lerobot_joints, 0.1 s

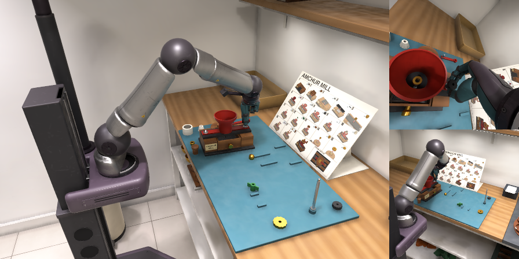R joints 16 42 31 85 19 39 -73, 606 153 120, 0 0 -100, 42 91 0, 22, tips 15 28 124, 24 65 125, 6 64 125, -10 43 56, -22 42 51. Torso joints 688. Base. Camera 113 -862 748, 22 83 -51, 96 -28 -5
{"j1.pos": 15.7, "j2.pos": 41.9, "j3.pos": 30.9, "j4.pos": 84.5, "j5.pos": 18.5, "j6.pos": 39.5, "j7.pos": -73.0, "grip.pos": 23, "thumb_x.pos": 15.4, "thumb_y.pos": 27.6, "thumb_z.pos": 124.1, "index_x.pos": 24.0, "index_y.pos": 64.5, "index_z.pos": 125.3, "middle_x.pos": 6.4, "middle_y.pos": 64.2, "middle_z.pos": 125.2, "ring_x.pos": -9.8, "ring_y.pos": 43.0, "ring_z.pos": 55.7, "little_x.pos": -21.9, "little_y.pos": 42.1, "little_z.pos": 50.7, "t1.pos": 687.6, "forward.pos": 0.0, "left.pos": 0.0, "turn_left.pos": 0.0}

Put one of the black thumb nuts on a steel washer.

{"j1.pos": 15.7, "j2.pos": 42.2, "j3.pos": 30.9, "j4.pos": 84.7, "j5.pos": 18.5, "j6.pos": 39.2, "j7.pos": -73.2, "grip.pos": 7, "thumb_x.pos": 17.0, "thumb_y.pos": 40.7, "thumb_z.pos": 121.0, "index_x.pos": 22.9, "index_y.pos": 57.7, "index_z.pos": 123.3, "middle_x.pos": 6.2, "middle_y.pos": 58.7, "middle_z.pos": 123.0, "ring_x.pos": -9.9, "ring_y.pos": 42.4, "ring_z.pos": 56.0, "little_x.pos": -21.3, "little_y.pos": 41.3, "little_z.pos": 51.3, "t1.pos": 687.6, "forward.pos": 0.0, "left.pos": 0.1, "turn_left.pos": 0.0}
